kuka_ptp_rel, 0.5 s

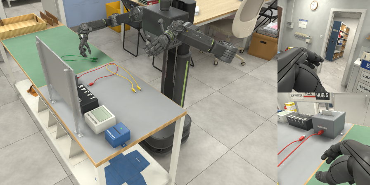R joints 9 66 -8 96 110 -64 -1, 459 -324 95, -24 65 -72, 96 28 -7, 28, tips 12 33 104, 18 73 106, 3 74 105, -8 32 49, -18 31 46. L joints -13 87 40 138 39 -67 120, 487 339 398, 81 -35 -46, -52 -79 -32, 81, tips 13 10 103, 18 -89 104, 3 -89 105, -11 -90 102, -24 -88 86. Torso joints 675. Base. Camera 1156 1126 912, -50 -63 -60, -78 62 1

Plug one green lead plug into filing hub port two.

R: PTP_REL {A1 -11.46, A2 0.63, A3 11.36, A4 1.41, A5 4.79, A6 -2.17, A7 -24.17}
R: GRIP(27.9)
L: PTP_REL {A1 -0.05, A2 -0.03, A3 -0.05, A4 0.02, A5 -0.10, A6 0.03, A7 0.04}
